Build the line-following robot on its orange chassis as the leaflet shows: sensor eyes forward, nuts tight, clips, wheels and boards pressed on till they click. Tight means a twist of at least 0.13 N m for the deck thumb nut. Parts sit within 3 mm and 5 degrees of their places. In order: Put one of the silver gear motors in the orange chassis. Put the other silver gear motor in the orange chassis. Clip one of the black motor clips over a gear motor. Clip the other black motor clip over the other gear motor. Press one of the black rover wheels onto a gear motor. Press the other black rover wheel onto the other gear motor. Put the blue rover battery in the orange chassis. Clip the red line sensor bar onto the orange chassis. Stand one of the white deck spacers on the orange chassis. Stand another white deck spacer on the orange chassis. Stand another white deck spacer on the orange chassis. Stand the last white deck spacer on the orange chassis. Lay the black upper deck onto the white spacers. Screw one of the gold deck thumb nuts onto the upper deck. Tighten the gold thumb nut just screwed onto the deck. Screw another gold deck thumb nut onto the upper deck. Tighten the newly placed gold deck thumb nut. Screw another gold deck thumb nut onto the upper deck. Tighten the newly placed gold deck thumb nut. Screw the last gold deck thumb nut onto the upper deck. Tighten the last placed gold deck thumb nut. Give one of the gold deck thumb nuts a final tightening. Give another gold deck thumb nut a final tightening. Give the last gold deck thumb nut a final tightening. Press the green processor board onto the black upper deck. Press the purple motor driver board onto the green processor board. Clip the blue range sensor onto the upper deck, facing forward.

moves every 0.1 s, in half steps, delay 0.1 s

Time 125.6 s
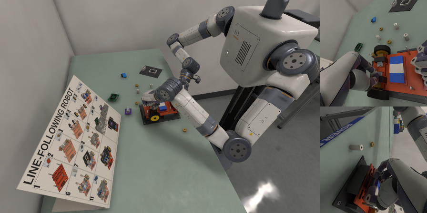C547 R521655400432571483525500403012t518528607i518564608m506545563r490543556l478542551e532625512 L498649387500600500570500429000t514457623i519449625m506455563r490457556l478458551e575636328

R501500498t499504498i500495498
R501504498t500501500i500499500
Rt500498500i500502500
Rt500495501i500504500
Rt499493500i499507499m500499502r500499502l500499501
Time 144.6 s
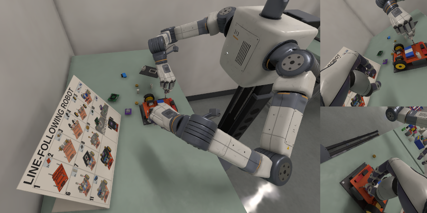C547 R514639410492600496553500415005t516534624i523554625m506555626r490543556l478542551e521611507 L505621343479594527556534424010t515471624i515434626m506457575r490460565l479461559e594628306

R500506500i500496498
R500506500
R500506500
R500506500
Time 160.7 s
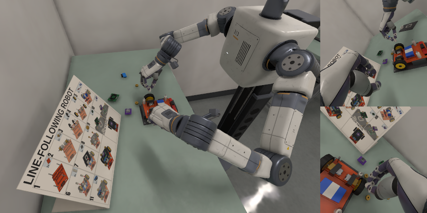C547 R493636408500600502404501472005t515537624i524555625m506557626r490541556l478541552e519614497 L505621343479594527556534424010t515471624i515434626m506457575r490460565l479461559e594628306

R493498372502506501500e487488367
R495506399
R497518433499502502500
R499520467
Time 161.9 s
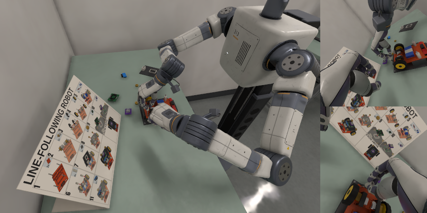C547 R491639381498600504403499475005t516536624i524555625m507557625r490543556l478542551e517614466 L505621343479594527556534424010t515471624i515434626m506457575r490460565l479461559e594628306

R500506500
R500506500
R500506500
R500506500
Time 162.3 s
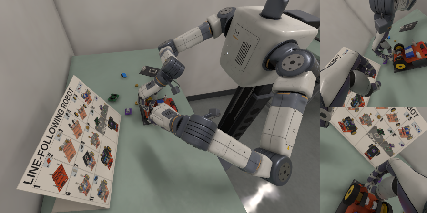C547 R492641381498600504403499475005t516536624i524555625m507557625r490543556l478542551e517614466 L505621343479594527556534424010t515471624i515434626m506457574r490460565l479461559e594628306

hold
hold
hold
R499512502
R499526502
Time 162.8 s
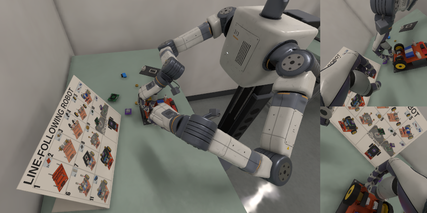C547 R492641381498600504403499475005t516536624i524555625m507557625r490543556l478542551e517615466 L505621343479594527556534424010t515471624i515434626m506457575r490460565l479461559e594628306

R499534502
R498534499
R500532500497500501500
R500528500
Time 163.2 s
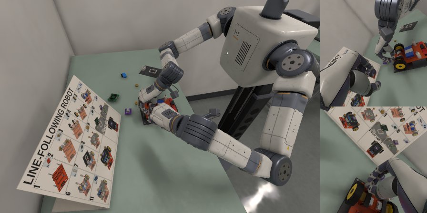C547 R491647381498600504403499475005t516536624i524555625m507557625r490543556l478542551e519617467 L505621343479594527556534424010t515471624i515434626m506457575r490460565l479461559e594628306

R500516500
hold
R500502500
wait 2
Rt500505498i499498499m500497499
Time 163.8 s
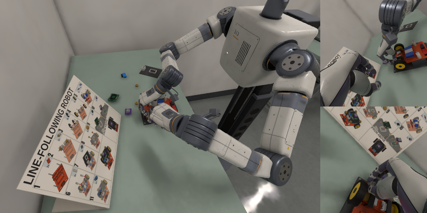C547 R491651381497600503403498475005t516536624i524555625m507557625r490543556l478542551e520619468 L505621343479594527556534424010t515471624i515434626m506457574r490460565l479461559e594628306

R500500500t500499500i500499500m500499500
Rt500498500i500502500m500502500
Rt500496500i500504500m500504500
Rt500496500i500505500m500505500
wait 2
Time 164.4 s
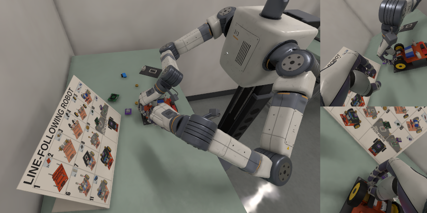C547 R491651381497600503403498475011t516534624i524559625m507560625r490543556l478542551e520619468 L505621343479594527556534424010t515471624i515434626m506457574r490460565l479461559e594628306

Rt500496501
Rt500495501
hold
R500486500t500494501e494488499
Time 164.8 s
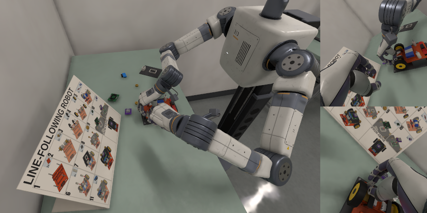C547 R491651381497600503403498475013t516534624i524561625m507562626r490543556l478542551e520619468 L505621343479594527556534424010t515471624i515434626m506457575r490460565l479461559e594628306

R500460500e487478494
R500438500t500497501e484470491
R500426500t499502500i500501500r500499502l500500503
R500440500r500498506l500499504
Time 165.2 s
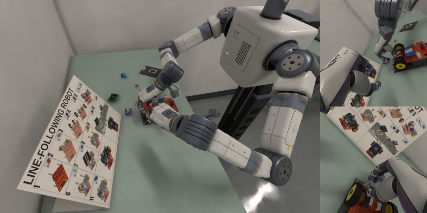C547 R491644381497600502403498475018t516528625i524561625m507562626r490543556l478542551e518616467 L505621343479594527556534424010t515471624i515434626m506457574r490460565l479461559e594628306

R500470500t499503499r500499504l501497504
Rr500497504l501498505
Rr500498504l500500503
Rl500500503
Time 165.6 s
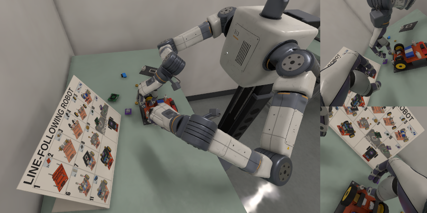C547 R491636381497600502403498475016t515532624i524562625m507562626r490541561l478539556e516612466 L505621343479594527556534424010t515471624i515434626m506457575r490460565l479461559e594628306

R500500500
Rt500495501i499506501m499496497r500501501
Rt500482503i498521503m498486485r500501501l501500500
Rt500467501i496534501m499480466r500501501
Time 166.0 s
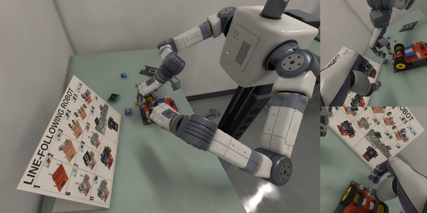C547 R491636381497600503403498475018t515529625i524565626m506560624r490540564l478539559e516612466 L505621343479594527556534424010t515471624i515434626m506457575r490460565l479461559e594628306

Rt500463498i493535497m501488460l501500500
Rt500473496i494523495m501497468r500500501l500500501
Ri495511497m501501483
Rm500500492
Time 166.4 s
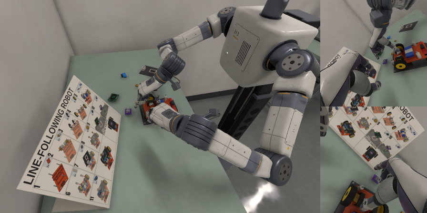C547 R491636381497600503403498475068t515491624i517604624m506544579r490540566l479539559e516612466 L505621343479594527556534424010t515471624i515434626m506457575r490460565l479461559e594628306

hold
R500498504t500510501i499495501m500500499
R500494524502498501500t501516500i500488501
R501492553502492501500t500515498i500488501
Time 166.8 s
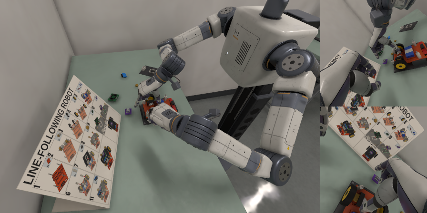C547 R491636382497600503403498475064t515494624i515601625m506544574r490540566l478539560e516612466 L505621343479594527556534424010t515471624i515434626m506457575r490460565l479461559e594628306

R501502590501484503500t500511492i500491499
R500516623501476503500t500512484i500491489e510508645
R501528636503468503500t501510486i501489484e524502666
R502528639503462503500t500505491i501491484e541492674
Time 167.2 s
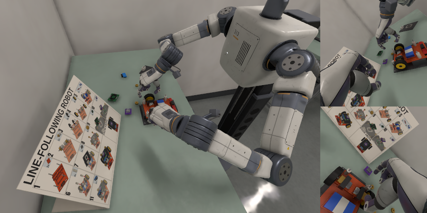C547 R491637402495600503407496462037t516512613i515584620m506544574r490540566l478539560e516614485 L505621343479594527556534424010t515471624i515434626m506457574r490460565l479461559e594628306

R504530640505460504500t500502497i500497493e559480673
R504528640506458505500t500502500i500500501e575462671
R503530641506456505500t500505499i500497501m500500498r500501498l501500498
R501528641506456505500t500501500i500499499m500500499r500501500l501500500
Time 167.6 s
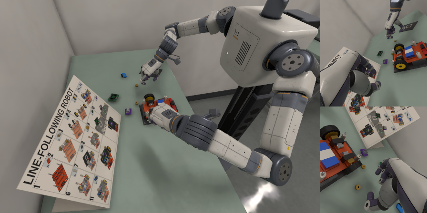C547 R492643431489599505423495437030t516516608i516579610m506544574r490540566l478539560e528610521 L505621343479594527556534424010t515471624i515434626m506457575r490460565l479461559e594628306

R501528641507456503500t500502499i500496497m500500498r500500499l500500499
R500530642507458503500t500497500i500501498m500500501r500500501l500500501
R500530638507462503500t500498500
R500530638507464503500r500500501
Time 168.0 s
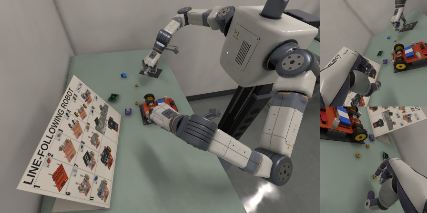C547 R492650460484599506446497416028t516517607i516577608m506544573r490540565l479539559e548595548 L505621343479594527556534424010t515471624i515434626m506457574r490460565l479461559e594628306

R500528632505468502500
R500530614505476504500
R499538581504484502500
R501542547502492501500
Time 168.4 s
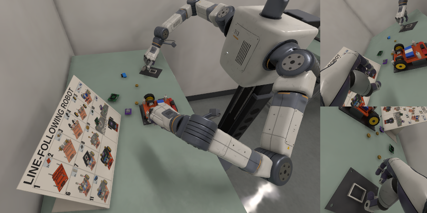C547 R491656485480598507463499407030t516516607i516578608m506544574r490540566l479539560e563581557 L505621343479594527556534424010t515471624i515434626m506457575r490460565l479461559e594628306

R500530520
hold
hold
hold
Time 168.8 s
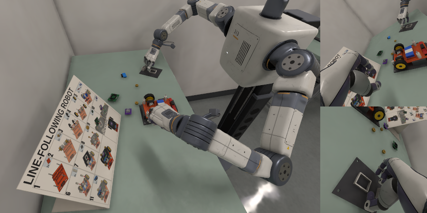C547 R491661489480598507465499406030t516516607i516578608m506544574r490540566l479539560e564580558 L505621343479594527556534424010t515471624i515434626m506457574r490460565l479461559e594628306

R501514503
R500530504503498499500
R498538504
R497532501
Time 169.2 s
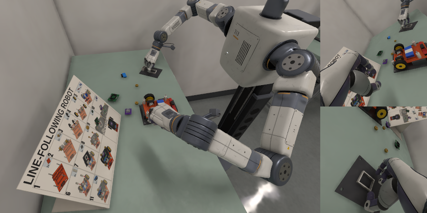C547 R491664490480598508466501406030t516516607i516578608m506544574r490540566l479539560e564581557 L505621343479594527556534424010t515471624i515434626m506457574r490460565l479461559e594628306

R500520500
hold
hold
Rt500503499i500495500
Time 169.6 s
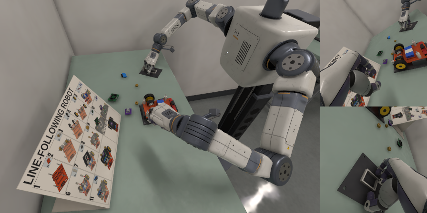C547 R491668490480598508466501406030t516516607i516578607m506544574r490540566l479539560e562583557 L505621343479594527556534424010t515471624i515434626m506457574r490460565l479461559e594628306

Ri501495500
Rt501506499i501495500
Ri501495500
Ri500495500
Ri500495500
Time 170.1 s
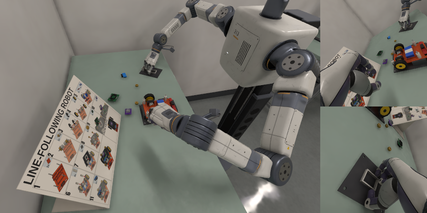C547 R491668490480598508466501406021t517521606i517572607m506544574r490540566l479539560e562583557 L505621343479594527556534424010t515471624i515434626m506457574r490460565l479461559e594628306

Rt500497500i499500500
Rt499500500i500498499m500500499r500500499l500500499
Rt500504499i501496498m500500497r500500497l500500497
Rt500507499i501493498l501500497
Ri501494498m500500497r500500497
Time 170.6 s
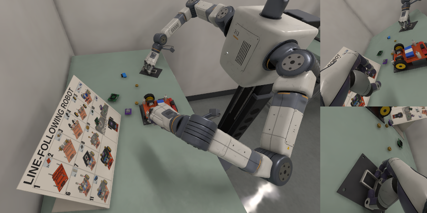C547 R491668490481598508466501406020t516522606i517568607m506544573r490540565l478539559e562583557 L505621343479594527556534424010t515471624i515434626m506457575r490460565l479461559e594628306

R500500500t500507499i501492498m500500497r500500497l501501498
Rt501507498m500500497l500500498
Rt501507498i502491497m500500497r500500497l500500498
Rm500500497r500500497l500500498
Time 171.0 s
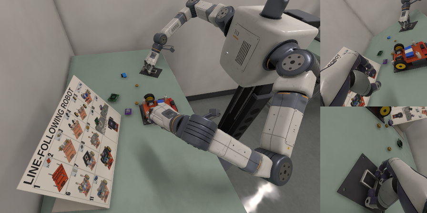C547 R491668490480598508466501406018t516523607i517568608m506544569r490540561l479540555e562583557 L505621343479594527556534424010t515471624i515434626m506457575r490460565l479461559e594628306

hold
R502488496500504500500i501491497m500500497r500501498l500501498 L502492495
R502466490498506499500 L507476485
R501452472496516498500 L513466475
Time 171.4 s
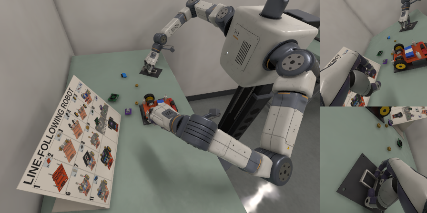C547 R492667490481598508465501406018t517523607i518568608m506544566r490540558l479540553e563583557 L506620343479594527556534424010t515471624i515434626m506457575r490460565l479461559e594627306

R506460448495530498500m500501498r500501499l500501498 L519470467
R508468429493540497500 L521476463
R510474423493546497500 L516482470
R508476423493554497500r499501499 L507490484
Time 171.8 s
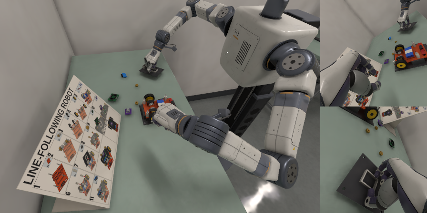C547 R493659481484598508449498414019t517523607i517568608m506545563r490542557l478542551e562583556 L509614337479594527556534424010t515471624i515434626m506457575r490460565l479461559e596624303

R506480422491560496500
R507480416491568496500 L500500500
R509478412492576494500
R507478411494582495500e409602400
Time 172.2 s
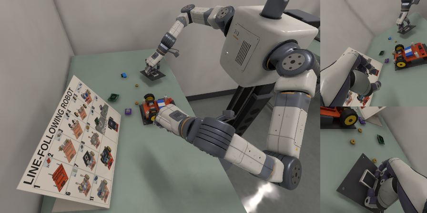C547 R495655464490599507418496442019t517523607i517568608m506545563r490542556l478542551e553595550 L510613335479594527556534424010t515471624i515434626m506457574r490460565l479461559e597623302

R508480414496582494500
R509480412499582493500
R510480415500580491500
R511484426501566492500e415502366
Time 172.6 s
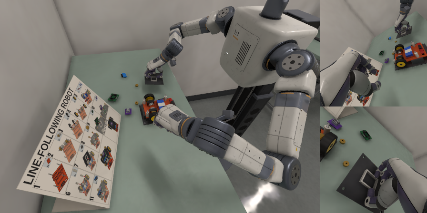C547 R497650446499600506400499497019t517523607i517568608m506545563r490542556l478542551e535615526 L510613335479594527556534424010t515471624i515434626m506457575r490460565l479461559e596623302

R508490447502548495500e413426415
R502492466504536495500e421396445
R501494472502532495500e440406447
R502492470502532495500e452418441
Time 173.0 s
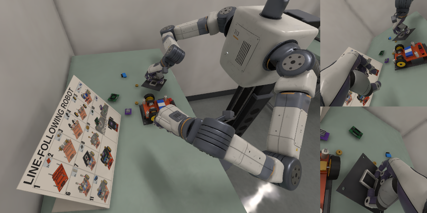C547 R499648434505600506406502535019t517523607i517568608m506545563r490542556l478542551e518608505 L510613335479594527556534424010t515471624i515434626m506457574r490460565l479461559e597623302

R505488454502542495500e454412416
R507484431505560494500e457402376
R508476409508574492500e470404346
R511474396510580491500e491418338
